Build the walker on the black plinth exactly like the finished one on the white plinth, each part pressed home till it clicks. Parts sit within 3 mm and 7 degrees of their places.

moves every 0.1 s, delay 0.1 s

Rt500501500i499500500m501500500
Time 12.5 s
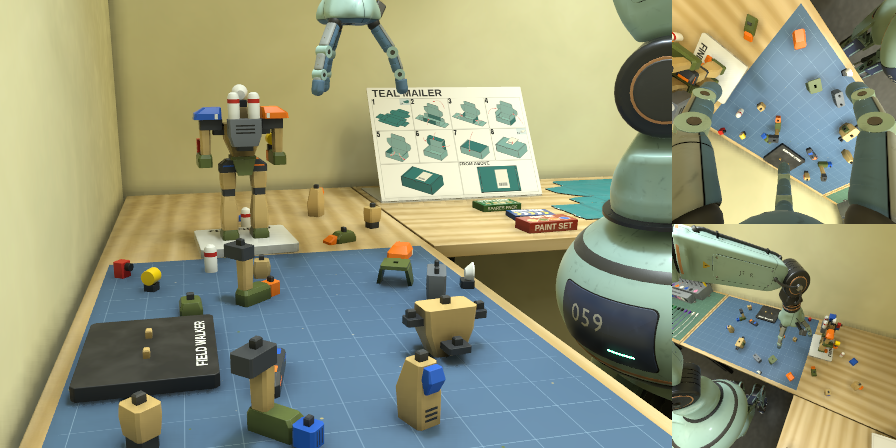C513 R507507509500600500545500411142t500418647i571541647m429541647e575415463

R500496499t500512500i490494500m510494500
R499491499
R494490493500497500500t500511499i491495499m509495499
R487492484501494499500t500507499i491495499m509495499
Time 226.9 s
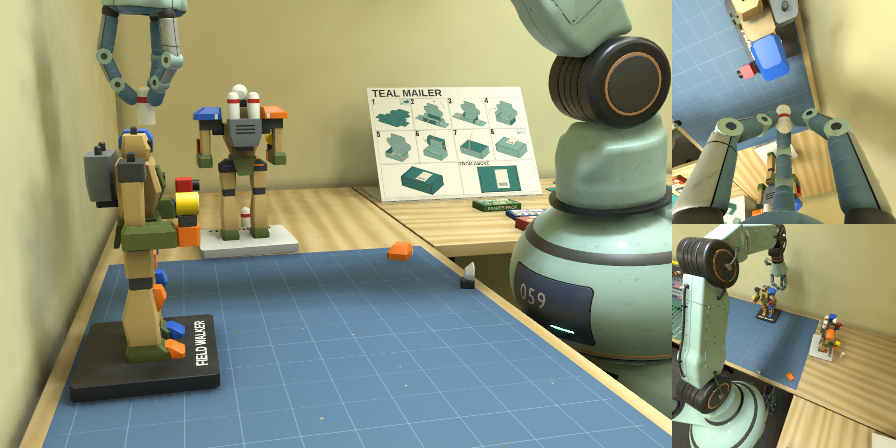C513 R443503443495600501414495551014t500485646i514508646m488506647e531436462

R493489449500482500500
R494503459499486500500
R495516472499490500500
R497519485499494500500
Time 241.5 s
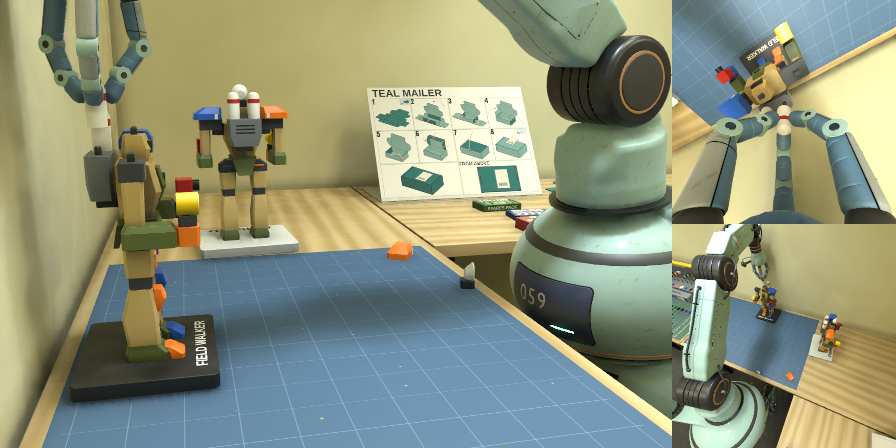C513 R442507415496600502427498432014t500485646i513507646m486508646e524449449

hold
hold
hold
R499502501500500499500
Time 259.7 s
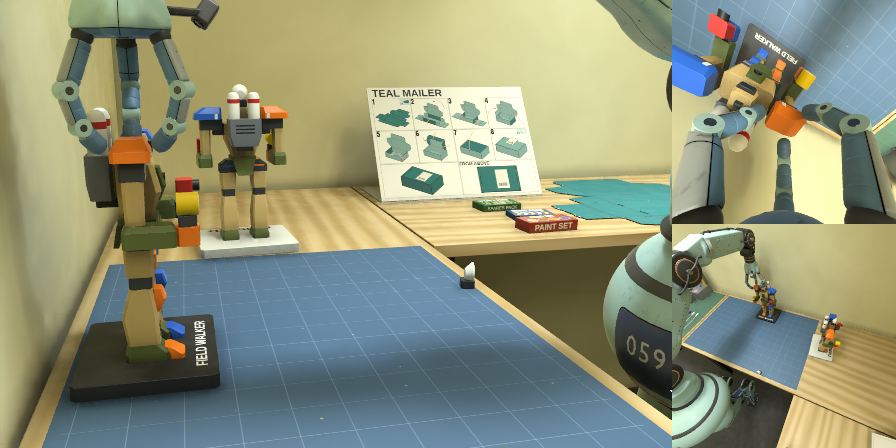C513 R452514408500600500523500403048t500468646i527516646m473516647e538447419

R500492500
R500496500
hold
hold
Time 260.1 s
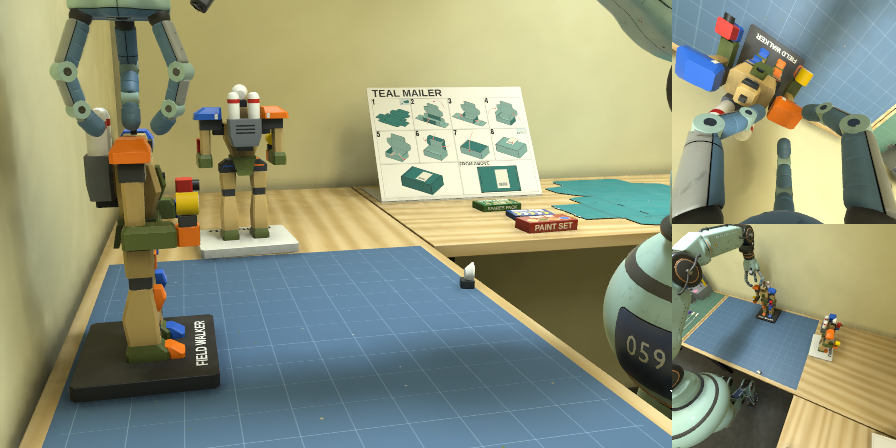C513 R452511408500600500523500403048t500468646i527516646m473516647e538447419

Rt500504500i497498500m504498500
hold
Rt500504500i497498500m504498500
R500499500t500504500i497498500m504498500
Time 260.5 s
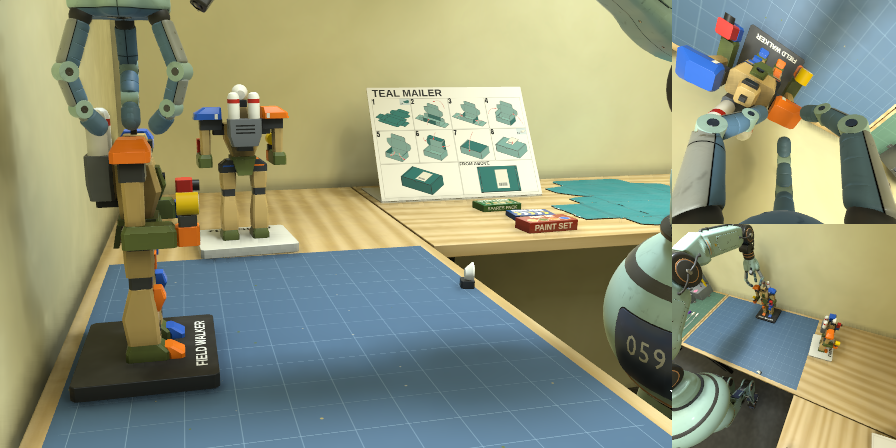C513 R452512408500600500523500403041t500471646i525514646m476514647e538447419

Rt500504500i497498500m504498500
R500500500t500504500i497498500m504498500
Rt500504500i497498500m504497500
Rt500504500i497498500m504497500
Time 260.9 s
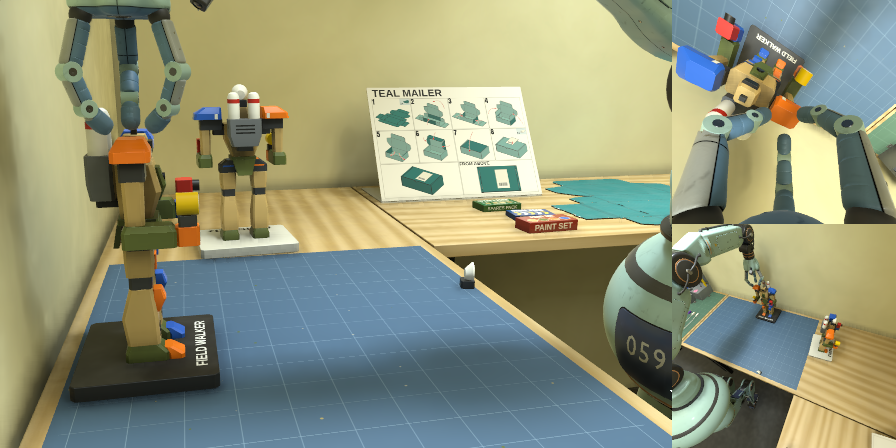C513 R452511408500600500523500403032t500476646i521512646m480512647e538447419

Rt500504500i497498500m504497500
Rt500504500i496498500m504498500
Rt500504500m504498500
Rt500504500i496498500m504498500
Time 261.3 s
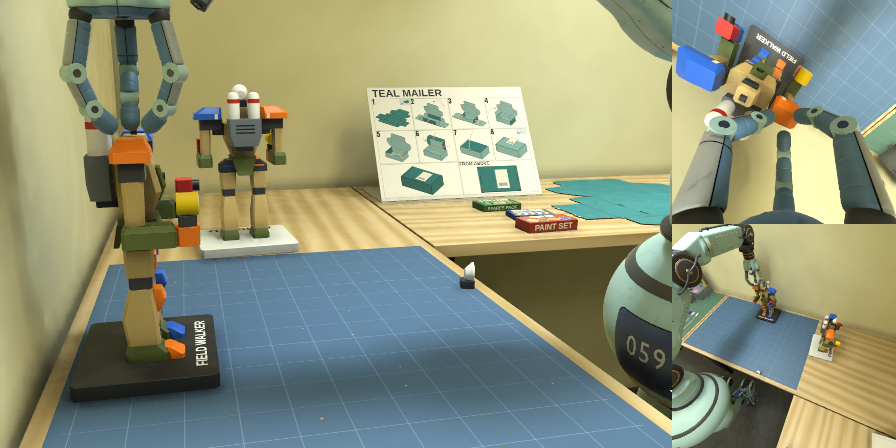C513 R452511408500600500523500403022t500481646i518510646m485509647e538447419

R500500499t500504500i496498500m504498500
R500501499t500504500m505497500
Rt500504500i496498500m505497500
Rt500504501m505497500
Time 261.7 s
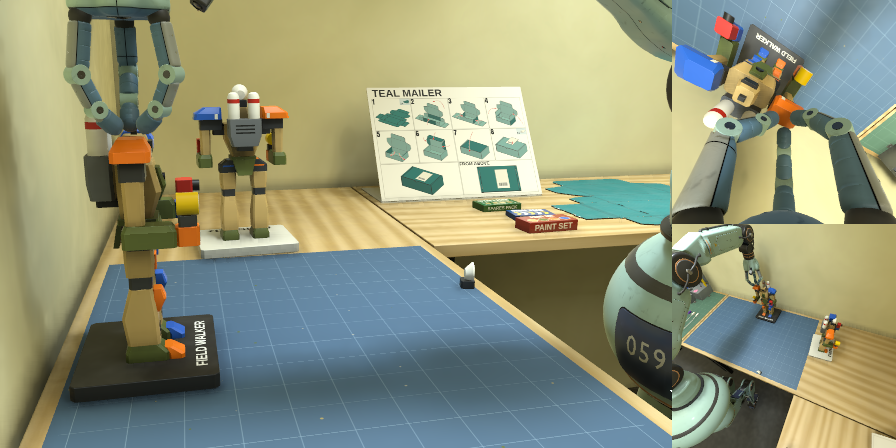C513 R452512407500600500523500403011t500487646i513508646m490506647e538447419

Rt500504500i496498500m505497499
Rt500505500i496498500m505497500
Rt500505500i496498500m504498500
Rt500505500i496498500
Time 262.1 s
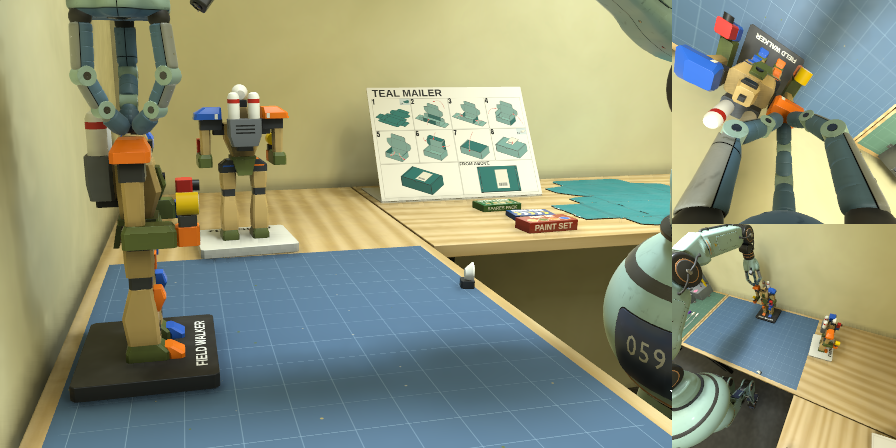C513 R452512407500600500523500403002t500491647i509506647m494504647e538447419

Rt500505499i496498500
R500503501t500504499i496497500m502498499
R499506501i495497500
R499507502t500504498i496497498m506496497
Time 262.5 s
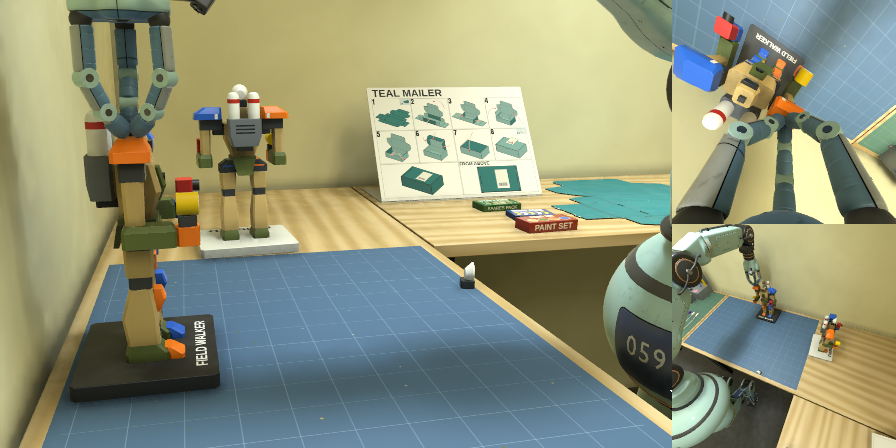C513 R452512407500600500523500403000t500493648i508504648m494504648e538447419

R499508502t500506497i495497496m507495496
R499510503
R499511503t500510495i490494493m511492493
R499512503t500518489i478487484m522485483
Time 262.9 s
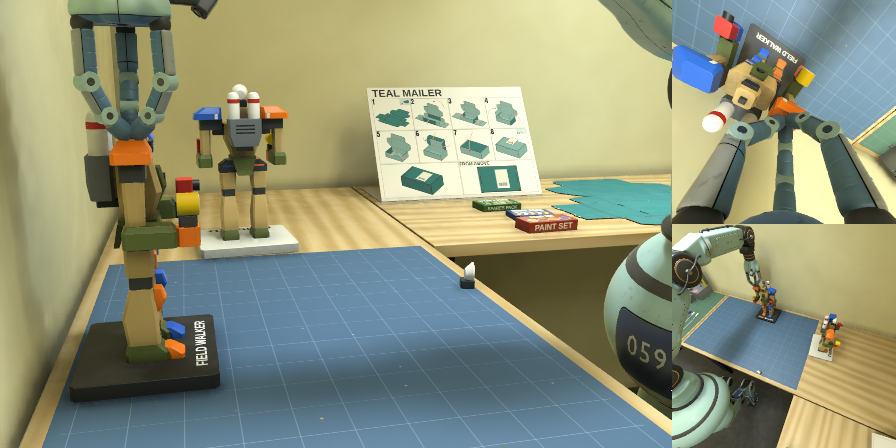C513 R452513408499600500523500403000t500495646i508504646m496505647e538447419

Rt500526482i469482473m531480471
R499513502t500526482i469482473
R499513502
R499514503
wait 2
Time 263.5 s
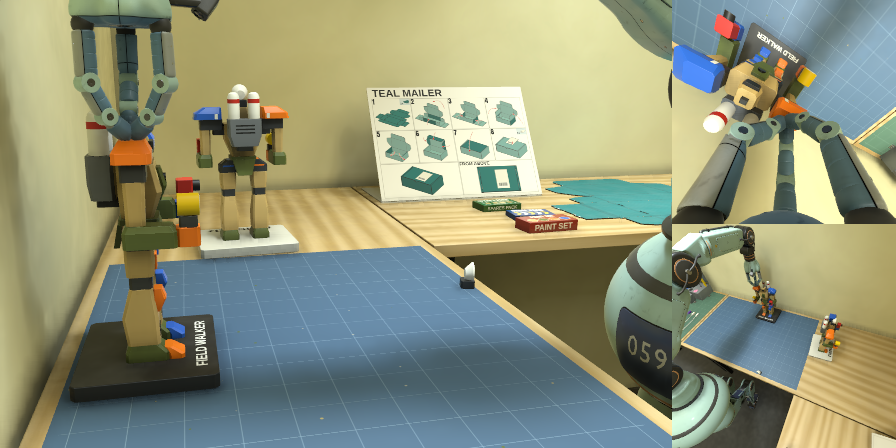C513 R452513408499600499523500403000t500496646i507504646m497505646e538447420

R499499500t500521485i473485477m526481476
R499497500t500504494i489494490m509491490
R500493500t500484500i510506499m487504499
R504489502500502500500t500477501i518511501m479510501
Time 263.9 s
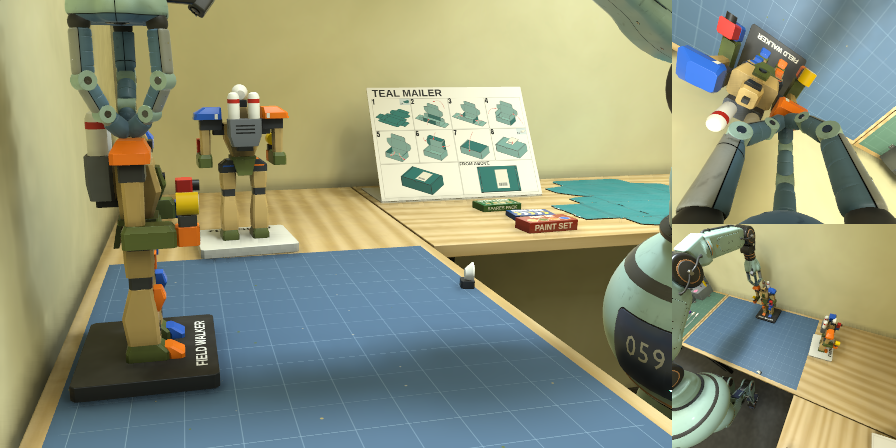C513 R452512408500600500523500403000t500492645i508503644m495504644e538447420

R513487509500507500500
R522490518500512500500
R534496527500518500500
R543502534500523500500
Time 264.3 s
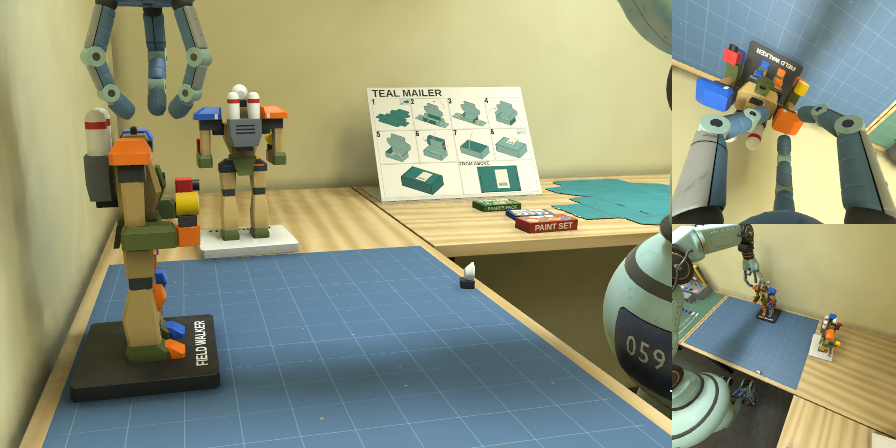C513 R464508417499600500500500400040t500472647i524514647m476514647e548436423

R547507536500525499500
R547510537500526499500
R546513536500526499500
R546515536500526499500
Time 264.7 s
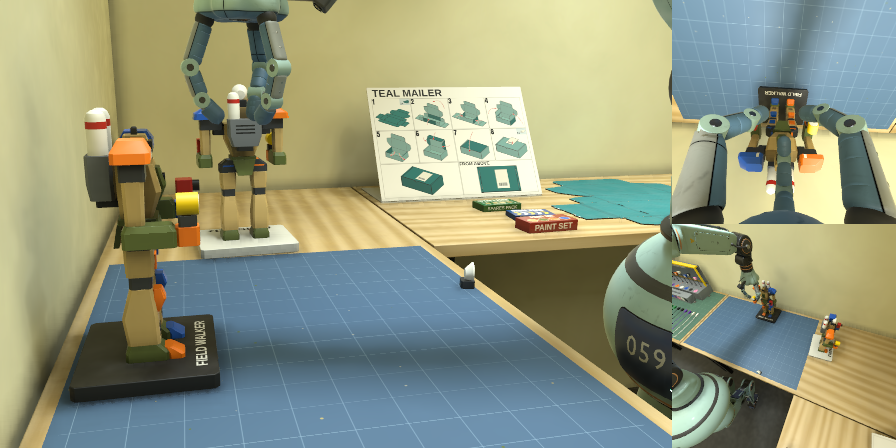C513 R485513433499600499462499408041t500472647i525514647m475514647e565422427

R546517536500525499500
R546518536500525499500
R546519536500525498500
R545520536500524499500
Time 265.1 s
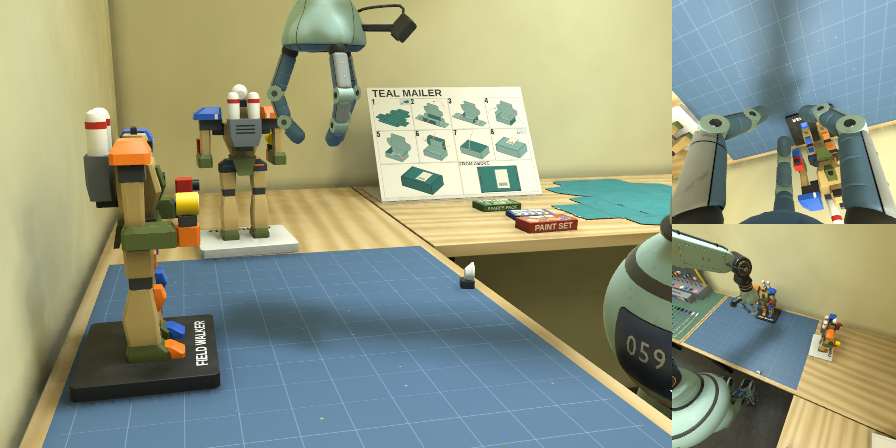C513 R503520447500600498433499426041t500472647i525514647m475514647e577416430

R544522535501524499500
R544523534501524499500
R543524534500523499500
R543527534500523499500
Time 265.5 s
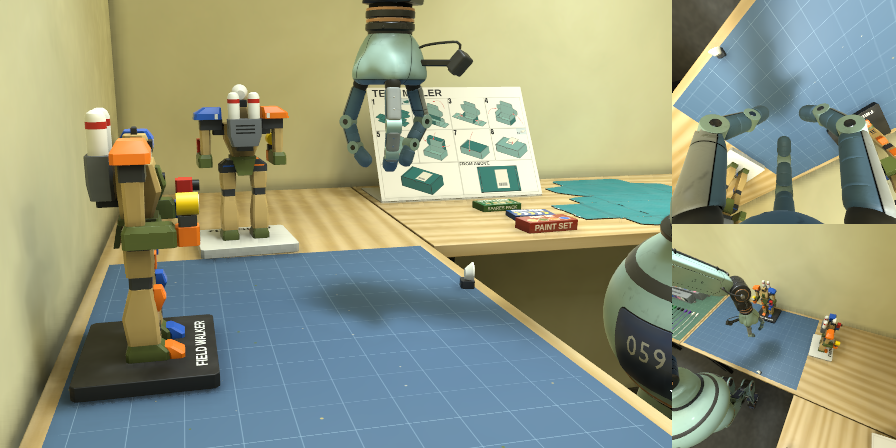C513 R525532464500600498409499459041t500472647i525514647m475514647e584414431

R541529533501523499500
R540531532501522499500
R539535531501521499500
R536539529500520499500
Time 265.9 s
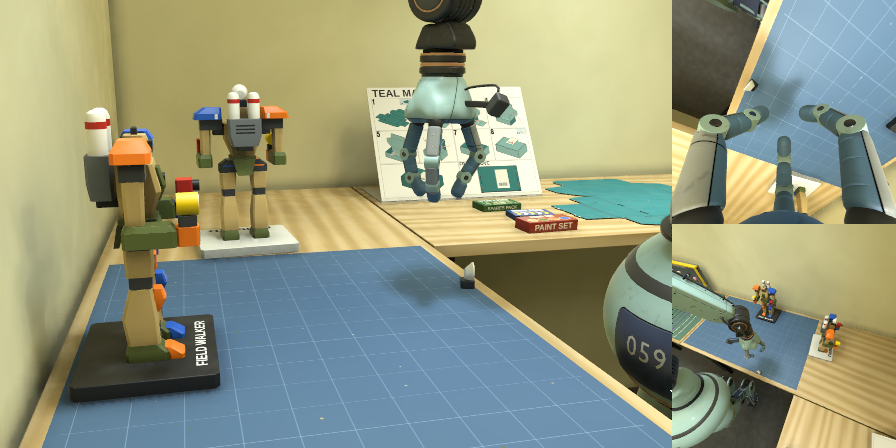C513 R543546477500600498400500491041t500472647i525514647m475514647e581415437

R527539523500516499500
R519536516501511500500
R511528509501505500500
R504518504501502500500
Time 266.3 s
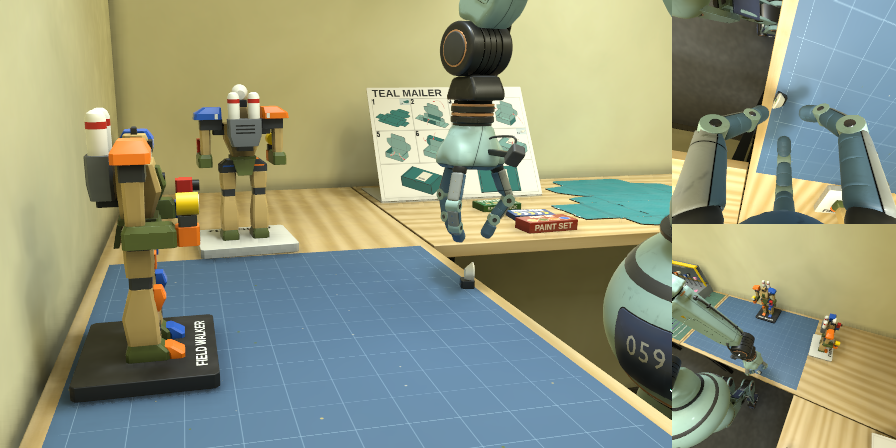C513 R551560483500600498400500506041t500472647i525514647m475514647e573420449

R501509501
hold
hold
hold
R500505499t500503499i497498499m504498499
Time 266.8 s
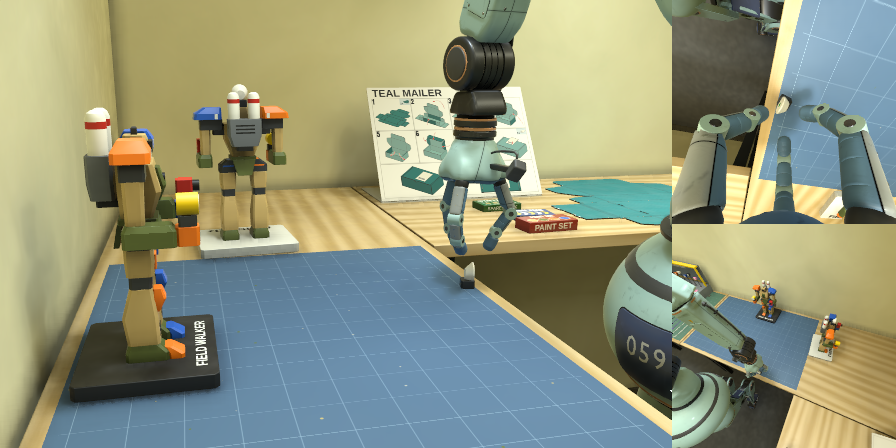C513 R551561483500600499400500506041t500472647i525514647m475514647e571421450

R500511498
R500516498501499499500m503498499
R499519499t500500501i500500501m499500500
R499517499t500499501i501501501
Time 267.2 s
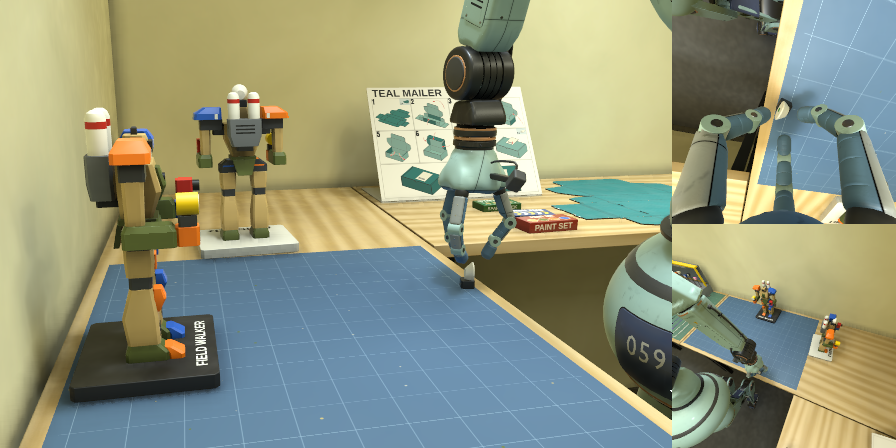C513 R551567482501600500400501505035t500474646i522513646m479513646e566425454

R500513500500500501500
R500507500
hold
hold
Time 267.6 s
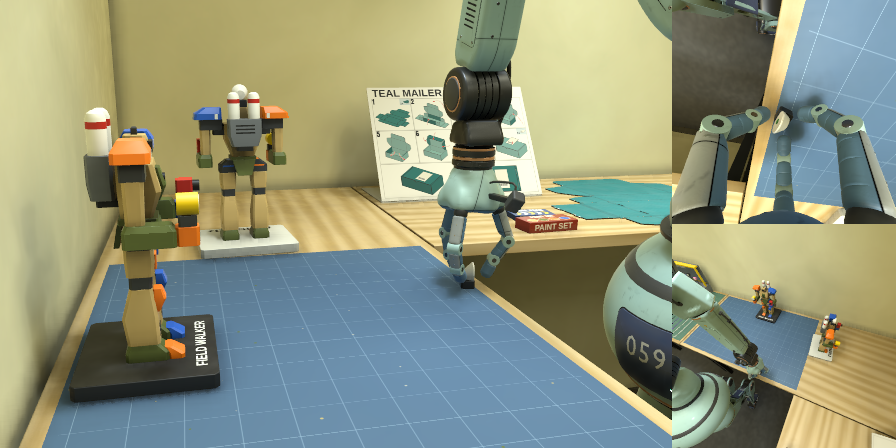C513 R551571482500600500400500505037t500474647i523513647m477513646e563427456

Rt500506500i495497500m504498500
hold
Rt500506500m504498500
Rt500506500i495497500m504498500
Rt500506500i495497500m504498500
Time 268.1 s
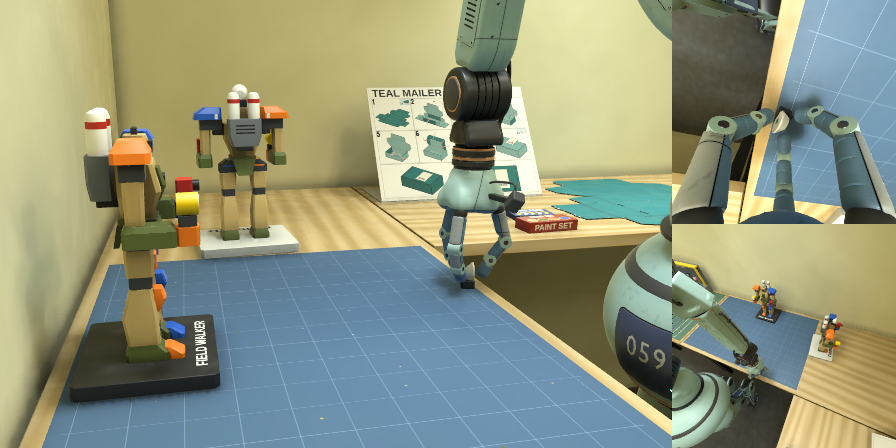C513 R551571482500600500400500505027t500480647i519511647m481511646e563427456

Rt500506500i495497500m504498500
Rt500506500i495497500m504498500
Rt500506500i495497500m504498500
Rt500506500i497498500m504497500
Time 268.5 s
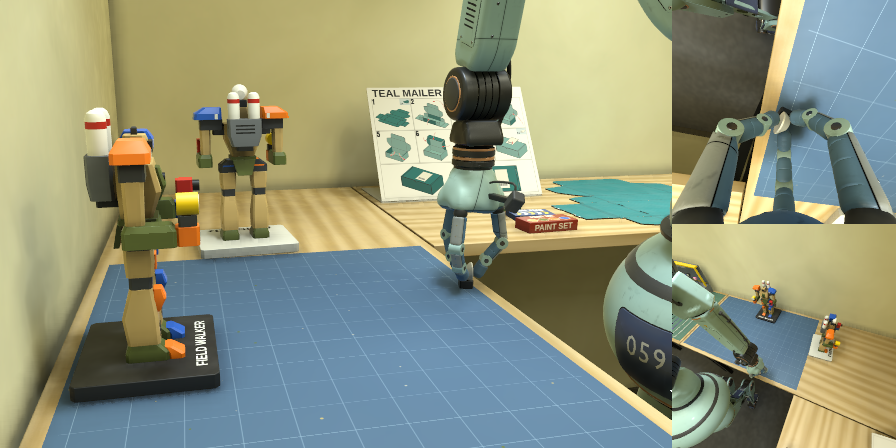C513 R551571482500600500400500505015t500487647i513508647m485509647e563427456

Rt500503498i496498498m502498499
Rt500507495i490494494m509495495
Rt500512493i484490490m515491491
R500500500t500510495i488492493m512493494
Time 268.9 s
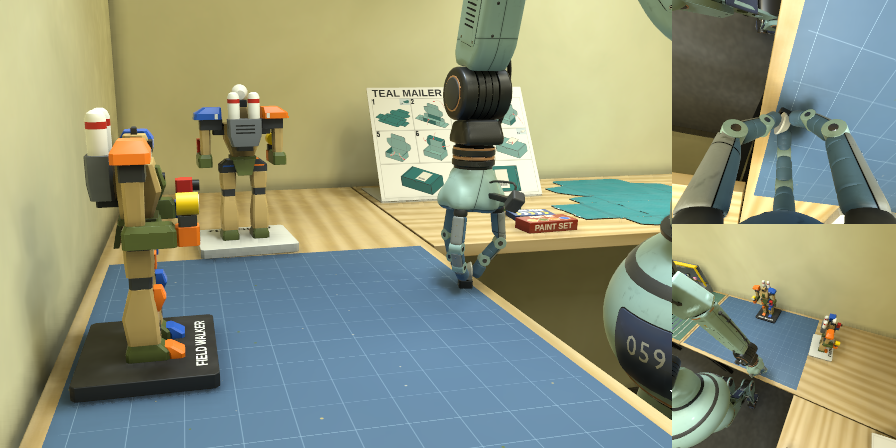C513 R551571482500600500400500505012t500488647i512508647m486508647e563427456

R500494499m511494494
R498487498
R490478494500499500500
R481471488
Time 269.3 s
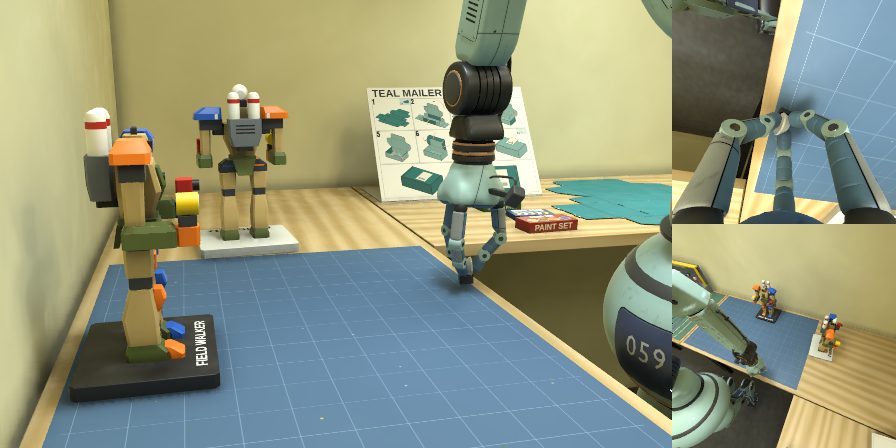C513 R550567482500600500400500505012t500489646i512507647m486508646e567423452

R471466481500498499500
R464463477500497499500t500510495i487491492m512493493
R461464475500496500500t500512494i485490491m514492492
R459466474499497500500i484489490m515491491
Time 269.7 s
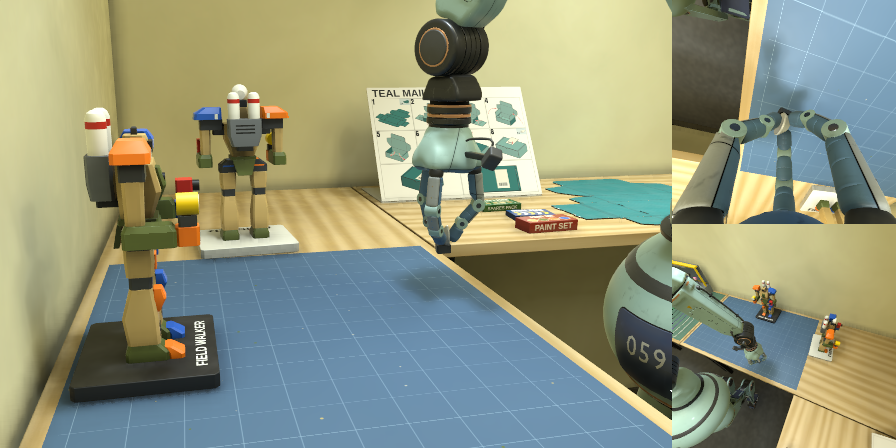C513 R534550472500600501400500500011t500489646i512507647m487508646e574418439

R458467473499497500500
R457468473499497501500t500513493
R457469473499496501500
R457470473499496500500
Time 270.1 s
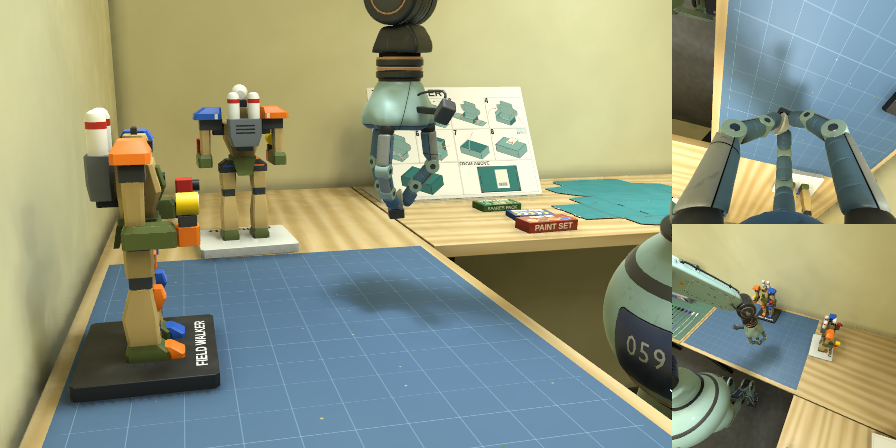C513 R517538462500600500400500496011t500489646i512507647m487508646e575417434

R457471473499497500500
R456471472500497500500
R456472472500496501500
R456473472499496501500
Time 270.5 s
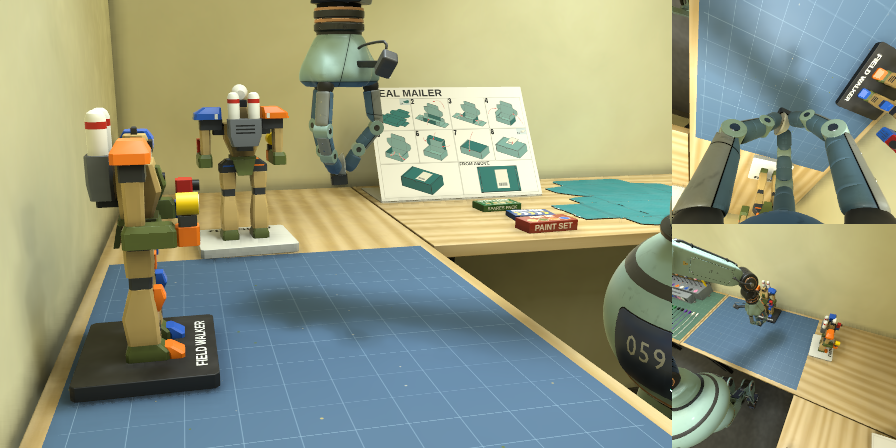C513 R498525450501600501400501491011t500489646i512507647m487508646e570420431

R455474473499496500500
R455475473499497500500
R455476472500497501500
R455477471500496501500
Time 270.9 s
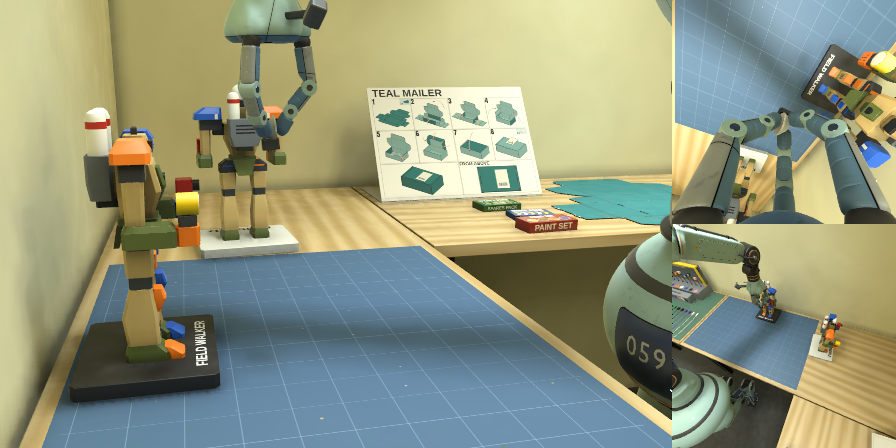C513 R478513438501600500401501485011t500489646i512507647m487508646e558426429

R454478470499496501500
R455482472499496501500
R459488476500497501500
R466495480500498501500
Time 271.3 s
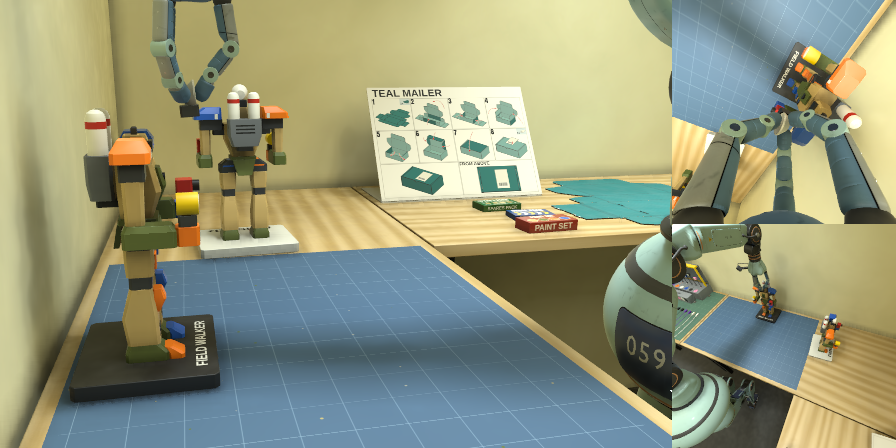C513 R457504426500600500402500480011t500489646i512507647m487508646e542441426

R478502487499498500500
R489507493
R496506498t500511495i487490492m513492493
R499502500500500501500t500509496i489492493m510493494
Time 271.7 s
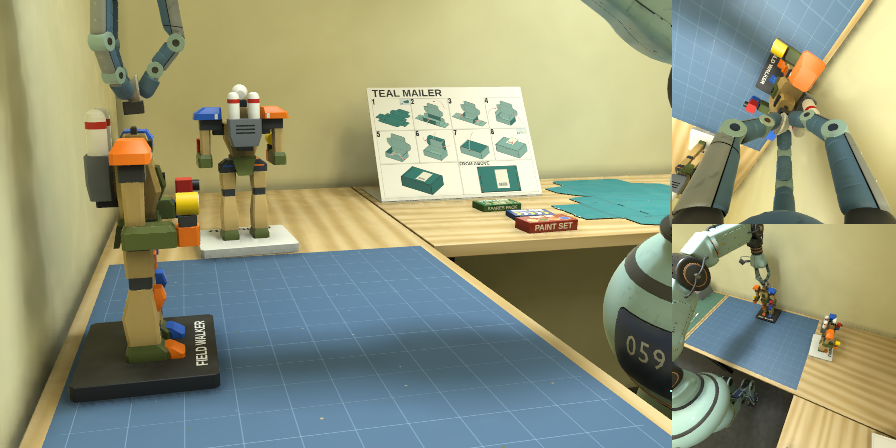C513 R449505421501600500403501478011t500489646i512507647m487508646e535450425

hold
Rm510494494
R500500501500500501500
R501501501499500503500
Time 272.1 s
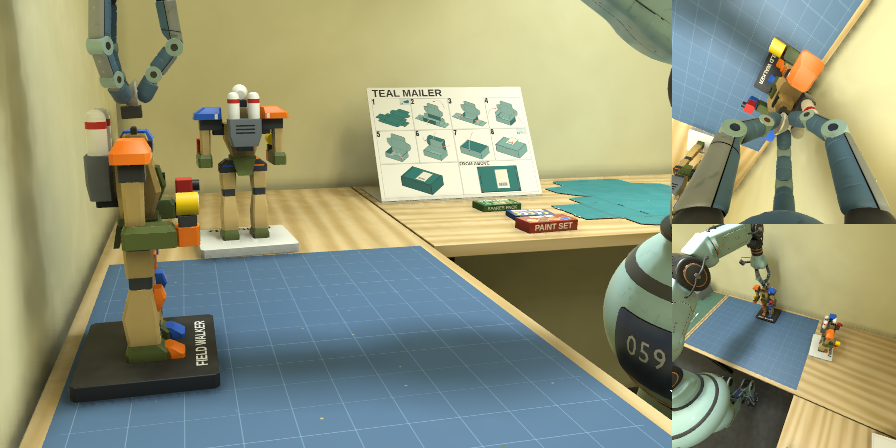C513 R449505421500600500403500478012t500488647i512507647m487508646e536449425

R502502500498501504500
R502504500498501503500
R500505500
R499506500
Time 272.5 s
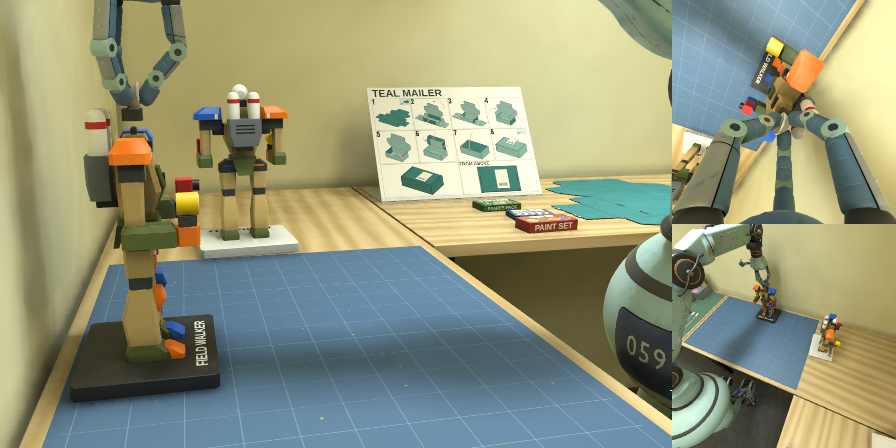C513 R450507421495600498402495478012t500488647i512507647m487508646e539445426

R500506500
R500504500
R500502500t500510495i488491493m511493494
Rt500509495i489492493m510494494
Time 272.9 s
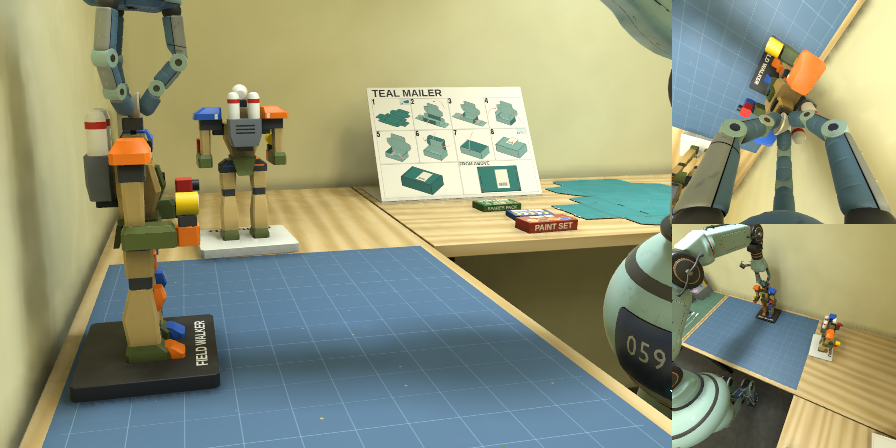C513 R449508421495600497402495478012t500488647i512507647m487508646e539445426

hold
Rt500511495i487490492m513492493
R500503500t500517491i480486486m520488488
R500505500t500518490i478485484m521487486
R500505500t500519489
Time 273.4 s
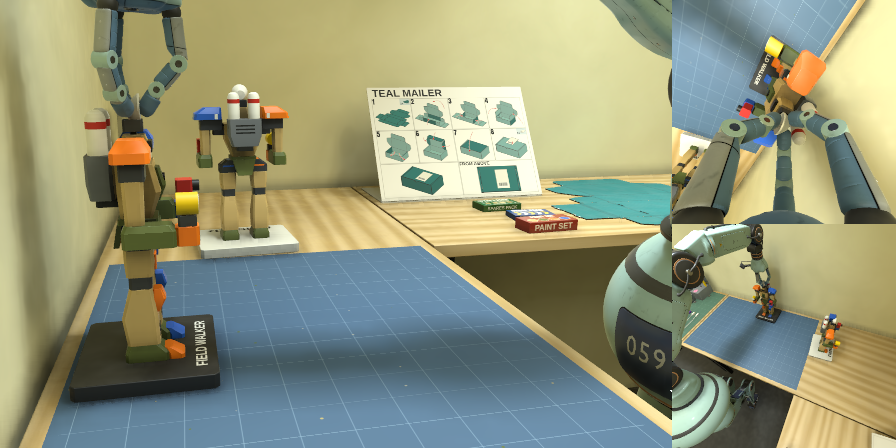C513 R449509421495600497402495478011t500488646i512506646m487508646e539444426

R500507500t500520489i476485483m522487485
R499509500t500522487i474483480m525485482
R499511500t500524485i471482477m527483479
R499513500t500525484i470481475m528482478
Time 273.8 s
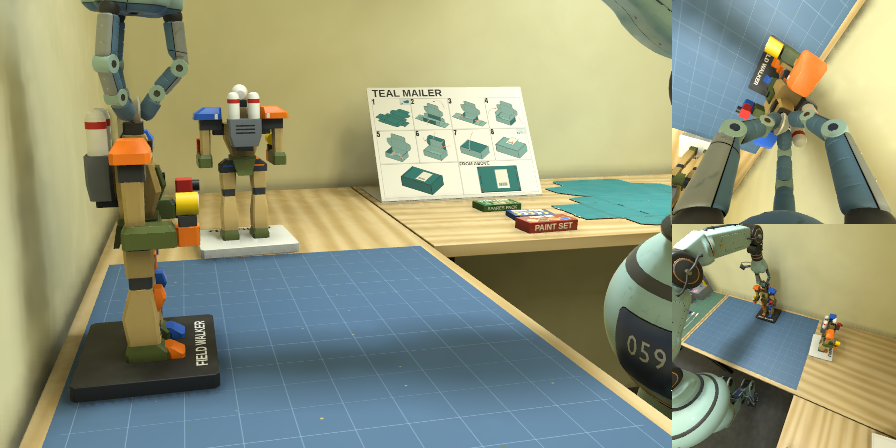C513 R450510421495600497403494478010t500489646i512506646m488508645e539444425

R499515500i469483475m529483478
R498501500500500500500t500525484
R498501500500500499500
R499502500
